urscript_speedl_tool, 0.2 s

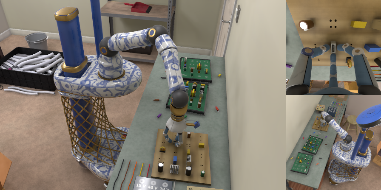R 154 906 829, 0 100 0, -63 0 -78, 23, tips 0 -20 146, 17 10 146, -17 10 147. Base. Camera 940, 0 61 79, 100 0 0

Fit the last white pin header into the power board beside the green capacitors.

speedl(in_tool([0.001, 0.000, 0.016, 0.00, 0.00, 0.00]), a=5)
rq_move(213)
set_thumb([0.000, 0.000, 0.000])
set_index([0.000, 0.000, 0.000])
set_middle([0.000, 0.000, 0.000])
set_base([0.000, 0.000, 0.00])
